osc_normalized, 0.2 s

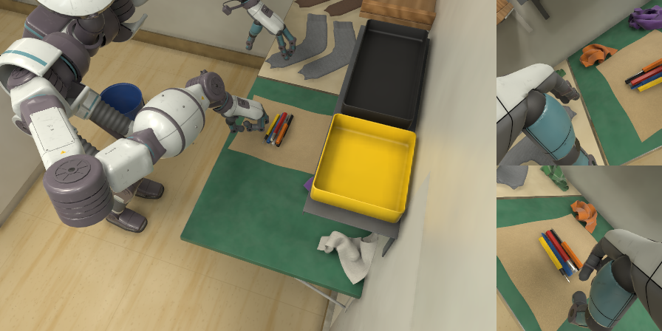R 649 -16 884, 0 1 -100, 91 42 1, 10, tips 24 37 135, 26 80 138, 8 54 94. L 621 290 956, 1 0 -100, -100 1 -1, 119, tips 22 13 152, 30 -124 155, 5 -130 155. Base. Camera 931 -805 1918, -19 53 -83, 95 32 -1

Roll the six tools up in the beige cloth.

[0.000, 0.000, 0.000, 0.000, 0.000, 0.000, -0.05, 0.000, -0.188, 0.083, 0.006, 0.204, 0.070, -0.012, 0.217, 0.264, 0.000, 0.000, 0.000, 0.000, 0.000, 0.000, -1.00, 0.000, 0.000, 0.000, 0.000, 0.000, 0.000, 0.000, 0.000, 0.000, 0.000, 0.000, 0.000]
